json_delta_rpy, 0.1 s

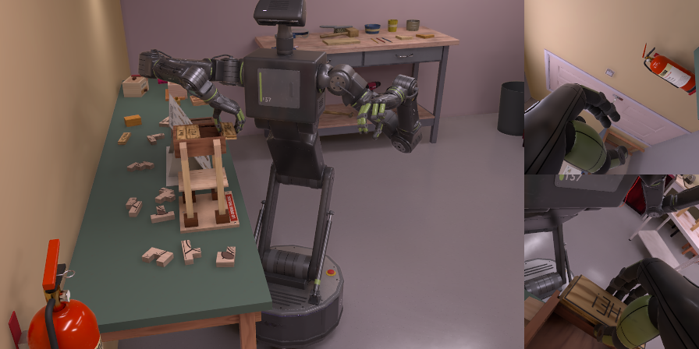R 342 -102 324, -9 -8 -99, -57 82 -1, 40, tips 15 18 125, 21 73 126, 4 73 125, -13 71 121, -27 70 109. L 412 389 388, 68 0 -73, -61 55 -57, 33, tips 15 -23 124, 24 -71 125, 6 -71 125, -10 -40 66, -21 -39 59. Base. Camera 1829 588 952, -84 -32 -44, -34 94 -3

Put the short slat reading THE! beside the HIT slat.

{"right": {"position": {"x": 0.1, "y": -1.6, "z": 0.0}, "grip": 0.26}, "left": {"grip": 0.35}}
